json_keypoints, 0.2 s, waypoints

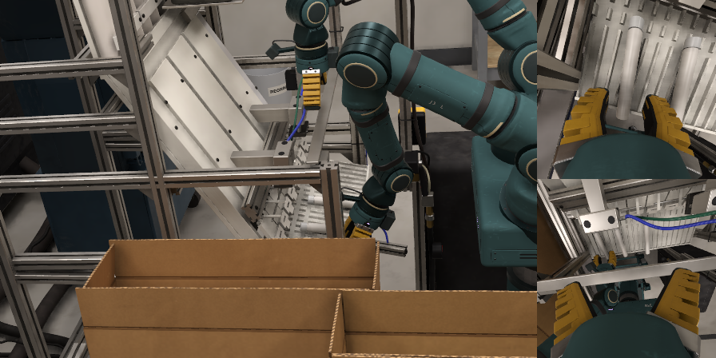R 510 -59 1098, 0 0 -100, 0 -100 0, 87. L 450 52 796, 51 6 -86, 12 -99 0, 47. Camera 267 1509 1829, 20 -84 -50, -98 -16 -12
{"right": {"points": [509.5, -58.7, 1218.2, 509.6, -5.1, 1098.2, 509.6, -112.1, 1098.2]}, "left": {"points": [389.4, 44.8, 899.1, 454.5, 19.3, 796.0, 446.3, 85.7, 796.1]}}

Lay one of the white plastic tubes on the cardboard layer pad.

{"right": {"points": [509.6, -58.5, 1218.0, 509.6, -5.0, 1098.0, 509.6, -112.0, 1098.0]}, "left": {"points": [396.2, 46.4, 878.5, 462.1, 21.2, 776.0, 454.4, 86.3, 776.1]}}
